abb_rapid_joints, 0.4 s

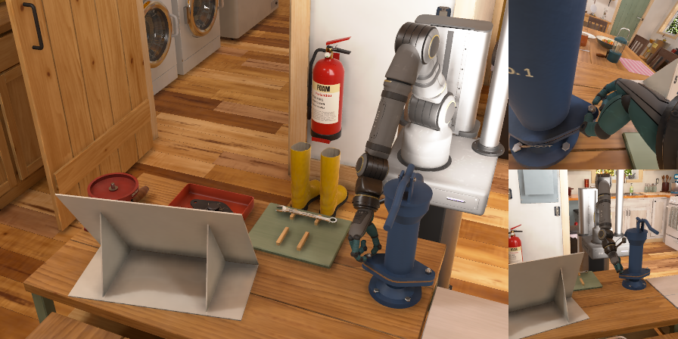R joints 16 24 2 127 -44 -20 69, 507 -32 74, 20 42 -88, 90 -43 0, 11, tips 14 23 90, 15 56 91, 5 36 60. Torso joints 565. Base. Camera 1646 207 1035, -77 -36 -53, -41 91 -2
MoveAbsJ [15.7,24.3,2.0,127.0,-44.3,-19.8,68.5], vmax, fine, tool0;
g_MoveTo 11.1;
Set_thumb [14.3,22.6,90.0];
Set_index [14.6,56.2,91.2];
Set_middle [5.4,36.3,59.6];
Set_torso [564.8];
Set_base [0.0,0.0,0.0];

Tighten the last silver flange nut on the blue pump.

MoveAbsJ [25.6,37.7,3.4,102.0,-116.6,-47.9,88.4], vmax, fine, tool0;
g_MoveTo 11.5;
Set_thumb [14.4,22.6,90.0];
Set_index [14.8,56.0,91.4];
Set_middle [5.4,36.2,62.5];
